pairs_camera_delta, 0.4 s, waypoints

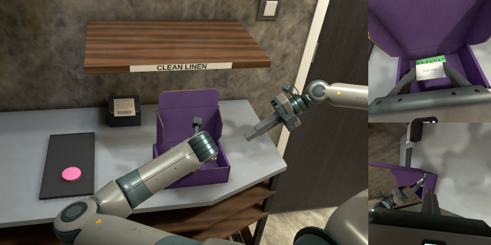R 214 45 1180, -82 55 16, 52 59 62, 0. L -1 127 1153, -17 24 95, 98 -6 19, 95. Base. Camera 827, 6 -81 -59

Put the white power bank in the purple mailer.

R: position x=+0 y=+0 z=+0 | L: position x=-2 y=+17 z=+12 rotation rx=+0.3 ry=-0.2 rz=-0.5 grip=+15 | base forward=+0 left=+0 turn_left=+0.0
